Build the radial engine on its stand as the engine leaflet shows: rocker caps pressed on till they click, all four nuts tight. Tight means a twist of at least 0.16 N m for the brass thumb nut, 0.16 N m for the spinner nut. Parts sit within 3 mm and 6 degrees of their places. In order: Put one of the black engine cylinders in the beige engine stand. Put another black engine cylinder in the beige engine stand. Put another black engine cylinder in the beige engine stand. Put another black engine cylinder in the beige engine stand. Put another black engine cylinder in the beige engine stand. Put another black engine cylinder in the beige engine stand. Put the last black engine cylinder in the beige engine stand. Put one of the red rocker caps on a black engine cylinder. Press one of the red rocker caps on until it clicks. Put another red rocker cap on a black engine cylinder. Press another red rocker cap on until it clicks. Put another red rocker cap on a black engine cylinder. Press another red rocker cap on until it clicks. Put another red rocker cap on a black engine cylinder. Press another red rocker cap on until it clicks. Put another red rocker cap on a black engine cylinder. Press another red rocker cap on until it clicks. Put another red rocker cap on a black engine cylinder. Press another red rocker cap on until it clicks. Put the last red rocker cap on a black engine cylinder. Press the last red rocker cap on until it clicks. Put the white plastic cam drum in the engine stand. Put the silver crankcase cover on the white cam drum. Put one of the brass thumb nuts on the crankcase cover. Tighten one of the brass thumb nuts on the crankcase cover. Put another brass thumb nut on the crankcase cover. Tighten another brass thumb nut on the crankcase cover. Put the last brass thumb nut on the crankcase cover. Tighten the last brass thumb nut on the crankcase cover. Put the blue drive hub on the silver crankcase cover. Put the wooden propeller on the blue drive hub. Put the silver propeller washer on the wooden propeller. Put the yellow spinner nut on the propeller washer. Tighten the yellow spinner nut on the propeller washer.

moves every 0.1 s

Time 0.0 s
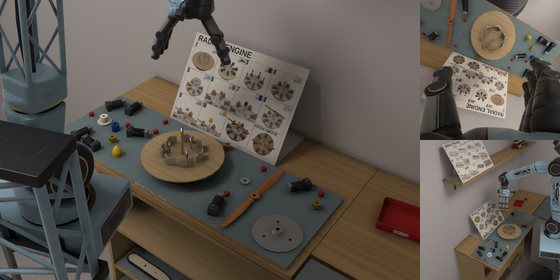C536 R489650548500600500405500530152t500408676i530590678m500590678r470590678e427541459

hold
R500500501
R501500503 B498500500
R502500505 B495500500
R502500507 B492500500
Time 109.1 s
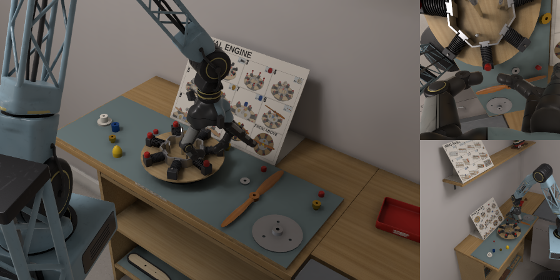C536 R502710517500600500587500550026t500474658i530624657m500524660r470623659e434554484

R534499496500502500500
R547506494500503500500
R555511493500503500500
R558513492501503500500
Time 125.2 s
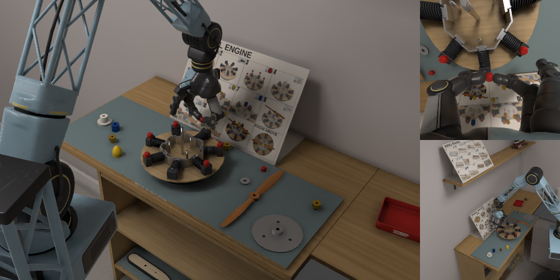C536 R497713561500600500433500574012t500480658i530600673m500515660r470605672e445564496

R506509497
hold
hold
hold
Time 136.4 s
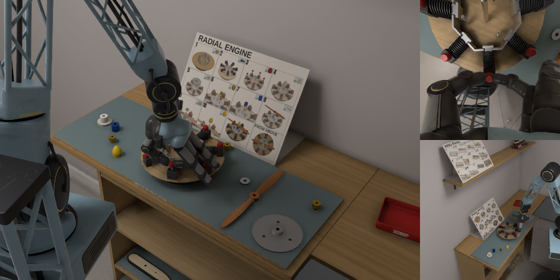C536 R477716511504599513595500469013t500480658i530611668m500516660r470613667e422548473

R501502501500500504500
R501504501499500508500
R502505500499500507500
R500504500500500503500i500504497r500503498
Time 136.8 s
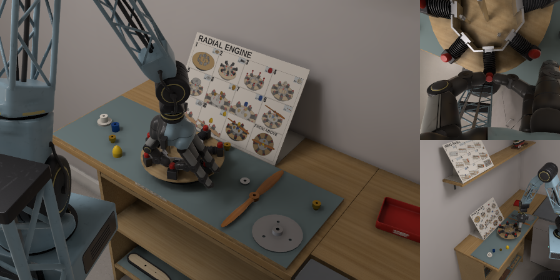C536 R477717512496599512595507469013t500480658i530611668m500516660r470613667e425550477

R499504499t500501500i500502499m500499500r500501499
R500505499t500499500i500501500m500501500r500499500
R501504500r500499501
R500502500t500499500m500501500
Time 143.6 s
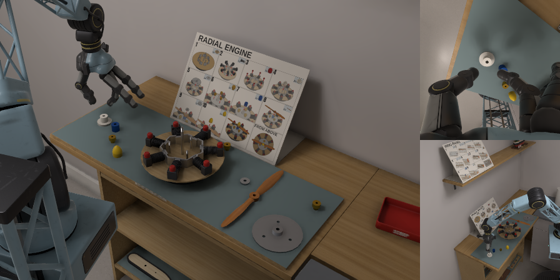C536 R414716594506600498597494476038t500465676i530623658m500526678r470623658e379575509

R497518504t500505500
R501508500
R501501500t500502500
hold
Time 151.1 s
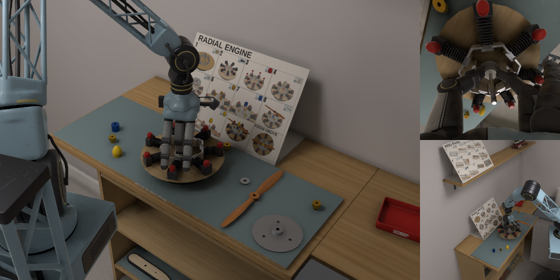C536 R482719539499600494487494401021t500478676i530611668m500522678r470611668e403572513

Rm500501500
Rt500499500
R500499500t500499500m500501500
R500496500t500498500m500501500
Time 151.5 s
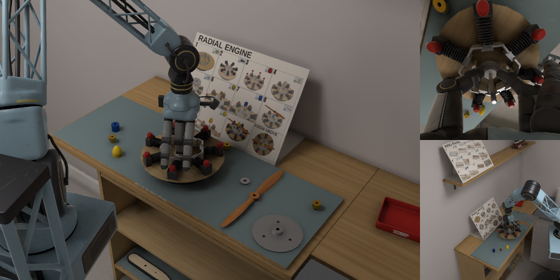C536 R482719539499600494487494401024t500476676i530611668m500524678r470611668e403572513

R500491500t500495500i500501499m500505500r500501499
R500484500t500493500i500507495m500506500r500507495
R500473500501500500500i500510492m500504500r500510492
R500464500i500510492r500511492
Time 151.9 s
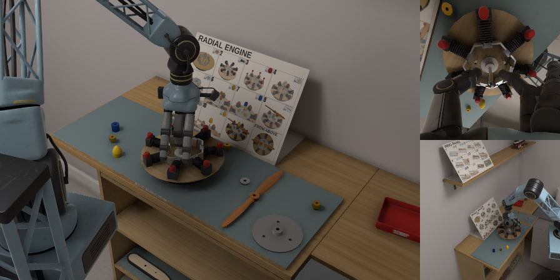C536 R482710539499600495487495401035t500470676i530618662m500529678r470618663e401568509

R500461499502500500500i500507494r500508494
R500463500502500500500i500505496
R500471500503500500500r500502498
R500480500503500500500
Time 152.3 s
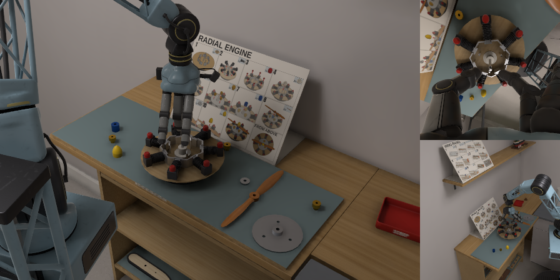C536 R482696539500600499487499401036t500469676i530625657m500529678r470623659e399560497

R500490499r500502498
Rr500503497
R500500500
hold
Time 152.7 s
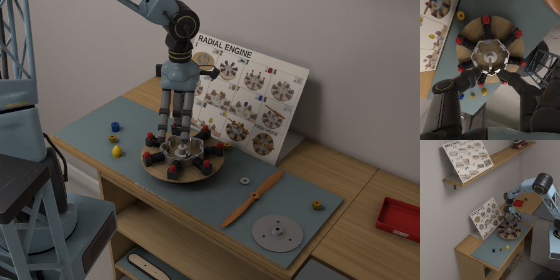C536 R482694539500600500487500401036t500469676i530625657m500529678r470622659e399559495

hold
Rt500491503m500509503
Rt500471506m500529505
Rt500452503m500548502
Rt500448497m500549497
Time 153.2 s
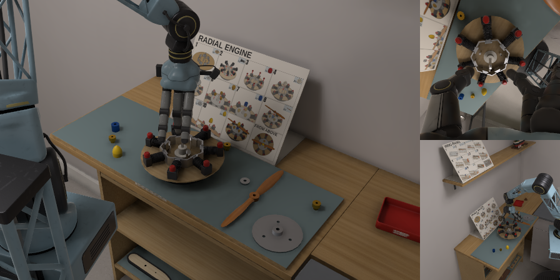C536 R482694539500600500487500401087t500445682i530625657m500556684r470622659e399559495

Rt500464495m500535495
hold
Rt500489496m500506498
hold
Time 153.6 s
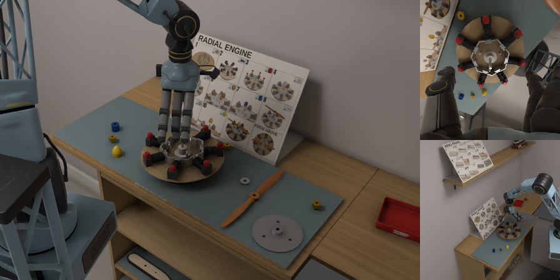C536 R482694539500600500487500401152t500410677i530625657m500590679r470622659e399559495

R501500499t500499498m500499499r500503497
R507503492500499500500t500504500m500495500
R514507484500497500500t500508500m500492500
R521511477500496500500t500510500m500491500r500503497
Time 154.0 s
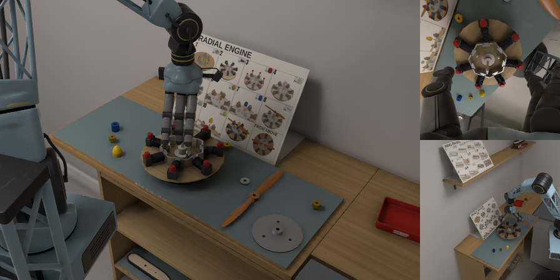C536 R485696535500600500488500401149t500412676i530625657m500585679r470622660e401559495

R525512473500495500500t500511499m500490499
R527513472500495500500t500509499m500490499
R526513471500495500500t500507500m500490500
R527513471500495499500t500506500m500490500
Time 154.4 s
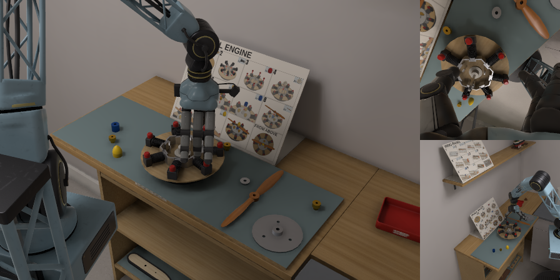C536 R496701524499600500496500400125t500424676i530625657m500572678r470621660e412559496

R526513471500495499500t500506500m500489500
R527513471500495500500t500507500m500489500
R526513471500495500500t500508499m500489500
R526512471500495500500t500508499m500489500
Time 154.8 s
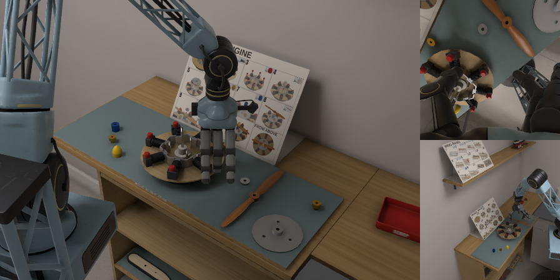C536 R507707512499600500504500400104t500431676i530625657m500559678r470621660e424560497

R526513471500495500500t500508500m500488500
R526513471500495499500t500508500m500488495
R527513471500495499500t500509500m500488490
R526512471500495500500t500510500m500489486
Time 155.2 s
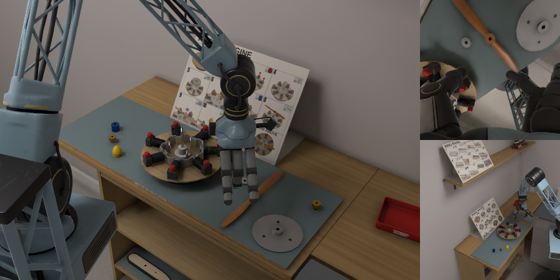C536 R518713500500600500512500401079t500440676i530625657m500543673r470621660e437562497

R526513471499495500500t500510500m500490487e530510502
R526513471499495499500t500509498m500491492e529510501
R526513472500495499500t500510493m500497496e531509498
R527513471500495500500t500511488m500497499e533509496
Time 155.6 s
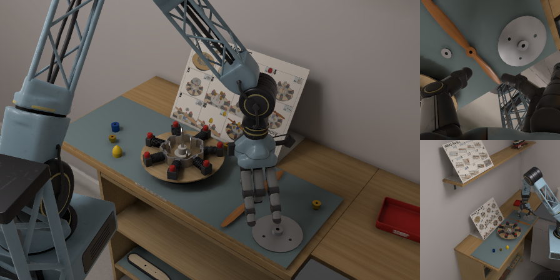C536 R530718488500600500520500402056t500452674i530625657m500531660r470621660e450566497

R527513471500495500500t500511485m500498500e533510494
R526513472500495499500t500510488e532510493
R524513472500496499500t500508495m500499500e530510492
R520512476500497500500t500497504i500497503m500496499r500502498e526510493
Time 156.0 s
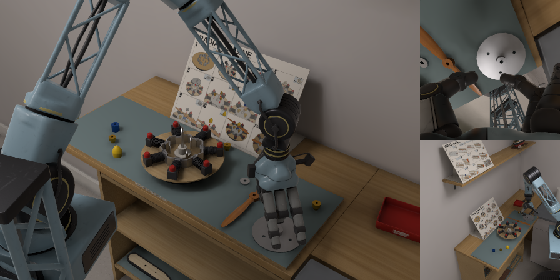C536 R541724475500600500527500404041t500466658i530625657m500530660r470621660e464570494

R515509483500497500500t500495504i500501500m500499500r500504496e520508494
R508505491t500499498r500504496e510504497
Rt500504496i500501499e503501499
Rt500505497m500501500
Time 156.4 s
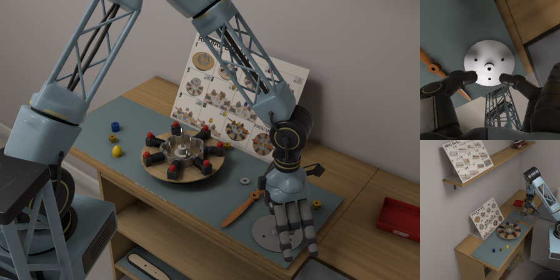C536 R545727471499600500529500404041t500464659i530624657m500528660r470620661e470573493

hold
R500501500
R500510501t500502500
R500521501t500502500m500498500
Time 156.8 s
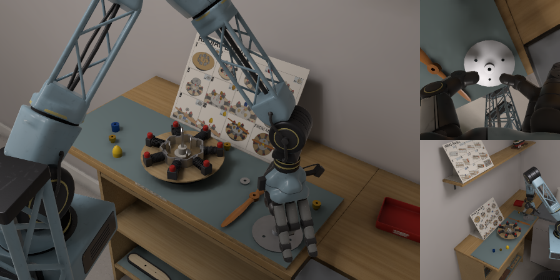C536 R545728471500600500529500404038t500467658i530623658m500529660r470620661e471573493

R501525500t500505500m500495500
R500521500t500505499
R499512499t500505499m500495500
Rm500495500
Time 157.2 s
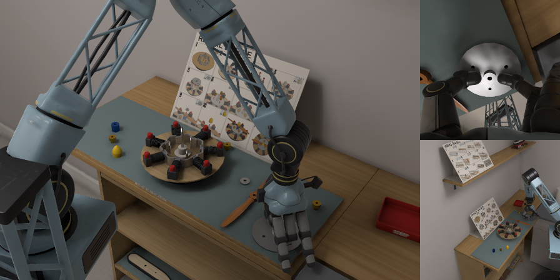C536 R545737471500600500529500404029t500472658i530623658m500524660r470620661e476578494

R500500500t500503500m500500501
Rt500503500m500501500
Rt500503500
Rt500504500
Rt500504500
Rt500499500m500499500
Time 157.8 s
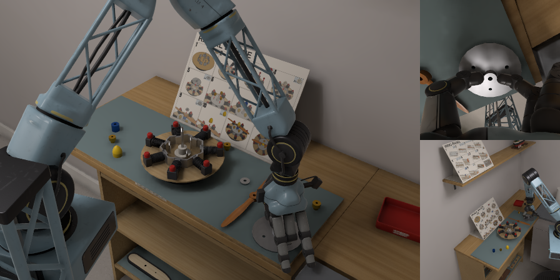C536 R545737471500600500529500404024t500477658i530623658m500524660r470620661e476578494

Rt500501499i500499500m500494498r500503497
R500500500t500504497i500496503m500489495r500499501
Rt500507496i500493506m500487494r500496504
Ri500493505m500489495r500494505
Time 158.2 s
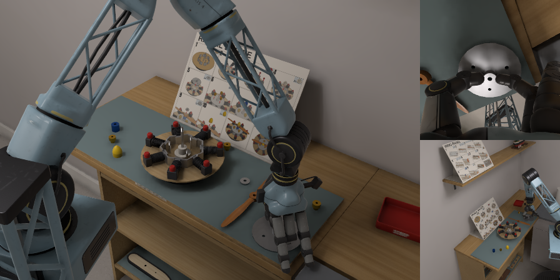C536 R545737471500600500529500404020t500477657i530616665m500520659r470617663e476578494

R500499500t500508497i500495504m500489495r500493505
Ri500495503r500492505
Ri500494504r500494504
Rt500508497m500488495r500493504
Ri500494503r500492505
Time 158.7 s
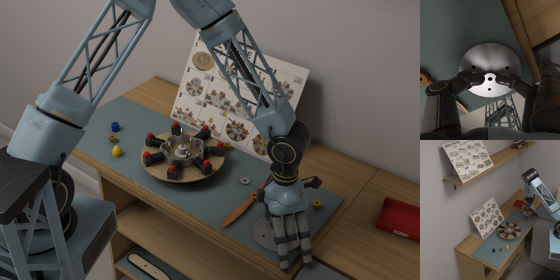C536 R545737471500600500529500404019t500478657i530607670m500520659r470609669e476578494

R500499500
R500497501i500496502r500493504
R500495501i500494503
R500493501
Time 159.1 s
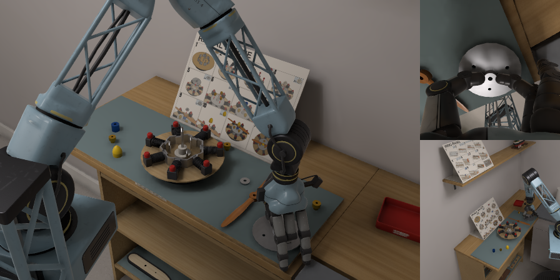C536 R545736471500600499529499404019t500478657i530601673m500521660r470605672e475577494

R500490500i500495502r500494503
R500485500i500496501r500495502
R500482499
R500482500i500498501r500496502
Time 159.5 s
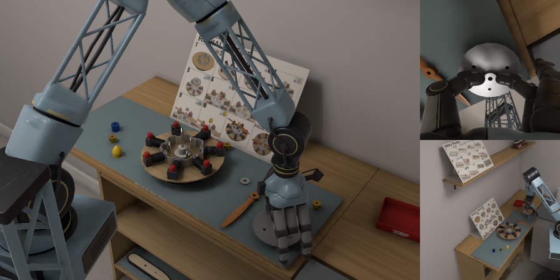C536 R545730471500600500529500404019t500478657i530595676m500521660r470598675e472574493

R500485500
R500491500
hold
hold
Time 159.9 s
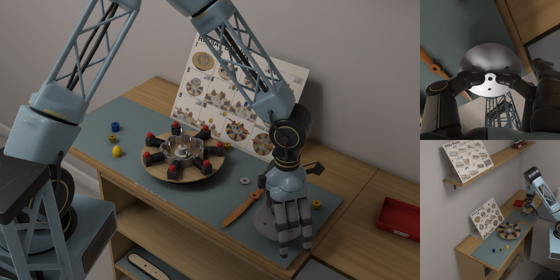C536 R545726471500600500529500404019t500478657i530594676m500521660r470596676e470572492

hold
R490494510500502500500
R480488521500504500500
R470482532500505500500e465482501
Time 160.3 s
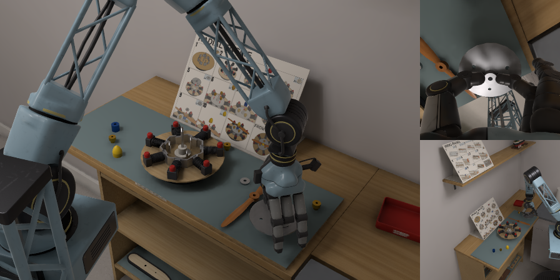C536 R541724475500600500526500403019t500478657i530594676m500521660r470596676e465570493

R465479537500507500500e464475487
R463478540500508500500e465470474
R462477541500508500500e469472469
R461477542500507500500e472475469
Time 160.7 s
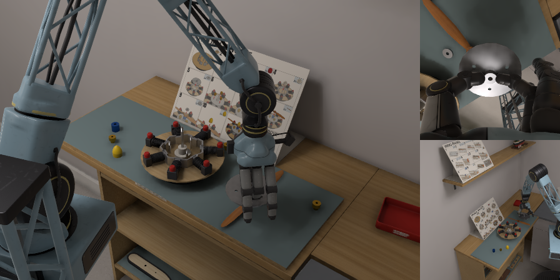C536 R526715491500600500516500401019t500478657i530594676m500521660r470596676e450559485

R463477542500507500500e474480474
R463477541500508501500e472485483
R462477541501508501500e469489491
R462477541501508501500e469491494
